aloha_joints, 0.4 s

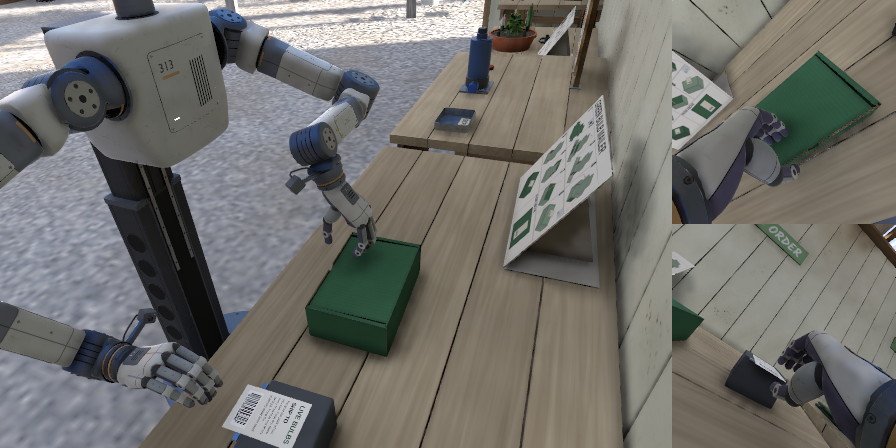R joints 13 81 -85 107 -88 -77 153, 398 -404 91, 85 5 -53, 53 3 85, 30, tips 15 24 124, 21 69 126, 4 69 125, -12 70 122, -28 72 109. L joints 63 17 -83 105 42 -92 83, 465 -27 116, -24 -1 -97, -97 0 24, 48, tips 15 -15 124, 21 -78 125, 4 -78 125, -13 -79 122, -28 -80 109. Torso joints 739. Base. Camera 793 -682 688, -38 72 -58, 91 41 -7
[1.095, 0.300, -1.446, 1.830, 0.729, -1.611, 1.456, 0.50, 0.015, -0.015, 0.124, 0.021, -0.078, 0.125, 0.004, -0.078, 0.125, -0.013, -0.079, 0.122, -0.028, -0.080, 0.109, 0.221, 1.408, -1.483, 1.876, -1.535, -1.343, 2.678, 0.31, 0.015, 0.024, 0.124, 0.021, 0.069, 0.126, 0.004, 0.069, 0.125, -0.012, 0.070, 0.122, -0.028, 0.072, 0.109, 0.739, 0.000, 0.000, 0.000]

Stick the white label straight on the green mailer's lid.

[1.156, 0.439, -1.404, 1.810, 0.910, -1.356, 0.926, 0.33, 0.015, -0.028, 0.123, 0.021, -0.071, 0.125, 0.004, -0.071, 0.125, -0.013, -0.072, 0.122, -0.028, -0.074, 0.109, 0.221, 1.408, -1.483, 1.875, -1.535, -1.343, 2.679, 0.32, 0.015, 0.024, 0.125, 0.021, 0.069, 0.126, 0.004, 0.070, 0.126, -0.012, 0.070, 0.122, -0.028, 0.072, 0.109, 0.739, 0.000, 0.000, 0.000]
